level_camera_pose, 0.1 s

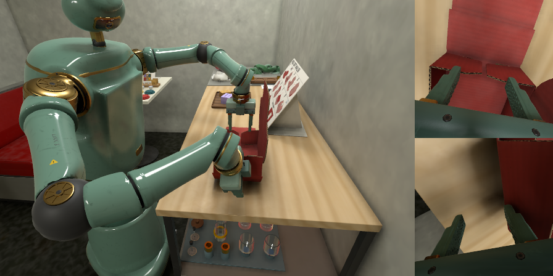R 79 430 486, 29 86 42, 14 -47 87, 60. L 120 419 809, 1 100 1, 98 -1 -17, 68. Base. Camera 1300, -2 50 87, 100 4 0
R520607371529586542514453587060 L530605452501600501598499483068 B500500500

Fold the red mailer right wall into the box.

R523606377539580546513446583062 L530607453500600501598500483069
